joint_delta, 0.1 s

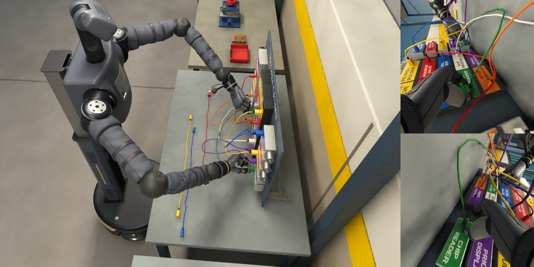R joints 71 49 -110 84 -68 -13 75, 659 -223 76, 88 -11 -46, 9 99 -5, 4, tips 17 34 124, 16 61 126, 6 45 63, -10 43 56, -22 42 51. L joints 87 32 -117 79 8 2 18, 692 81 145, 80 -9 -59, 11 99 0, 4, tips 17 -34 124, 15 -61 125, 6 -45 63, -10 -43 56, -22 -42 51. Torso joints 742. Base. Camera 435 -960 1260, 0 62 -78, 100 -1 0

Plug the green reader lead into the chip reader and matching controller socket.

R487485497453328465636496t502536483i507464481m500500500r499500500l500500500 L443506565465462522453496t501467484i507533483m500500500r500501500l501500501 B500500500
